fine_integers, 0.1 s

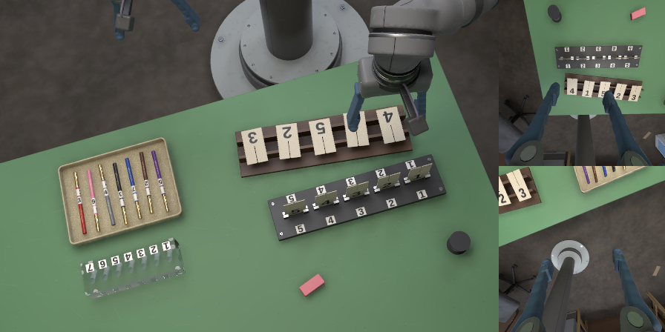R 492 -6 176, 0 0 -100, 48 -88 0, 124. L 515 440 193, 2 1 -100, 48 -88 0, 92. Camera 970 520 1195, -27 -23 -93, -41 90 -11
49160,-563,17633,30446,7737,6,12400,51532,44011,19329,-30381,-7801,-338,9215

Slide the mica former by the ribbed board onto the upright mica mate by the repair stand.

49153,-3344,17633,30448,7741,4,12400,52759,39965,17313,-29779,-7921,-2371,5215
